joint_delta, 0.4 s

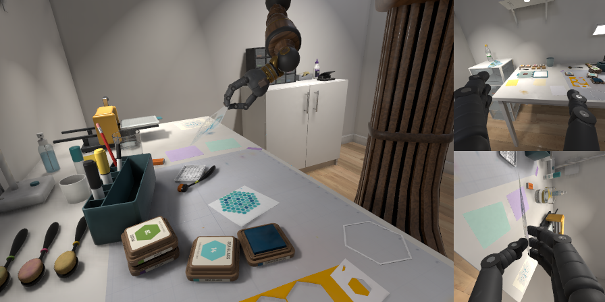R joints -52 51 114 -31 -67 117, 266 -604 902, 42 -74 -52, 25 -45 85, 0, tips 0 -11 145, 23 3 146, 0 3 146, -23 3 147. L joints 6 21 83 106 -38 -7, 666 260 1021, 82 -57 -7, -57 -80 -18, 126, tips 0 76 145, 23 -74 147, 0 -74 147, -23 -74 147. Torso joints 889. Camera 1001 -297 1043, -85 -38 -37, -38 92 -7

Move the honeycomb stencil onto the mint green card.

R555324420344572462501t500506497i500496498m500496498r500496498 L500500500498500501500
